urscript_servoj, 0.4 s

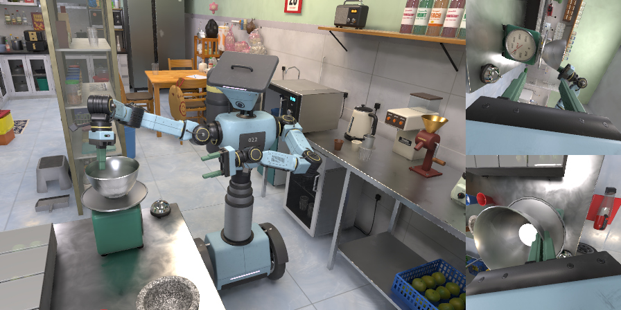R joints 22 110 -5 72 -76 93 -128, 317 -683 274, 31 -11 -94, -91 -33 -26, 3. L joints 76 -6 -75 94 -131 24 -63, 344 -317 227, 8 -99 -8, 1 -8 100, 66. Torso joints 135. Camera 1404 -670 780, -84 37 -41, 38 92 4
servoj([0.3866, 1.9278, -0.0815, 1.2640, -1.3332, 1.6293, -2.2305]) # right
rq_move(249) # right
servoj([1.3295, -0.1028, -1.3138, 1.6449, -2.2929, 0.4235, -1.0958]) # left
rq_move(102) # left
set_torso([0.135])

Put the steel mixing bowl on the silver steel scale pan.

servoj([0.3686, 1.9359, -0.0764, 1.2628, -1.3395, 1.6278, -2.2264]) # right
rq_move(198) # right
servoj([1.3291, -0.1019, -1.3130, 1.6466, -2.2936, 0.4243, -1.0952]) # left
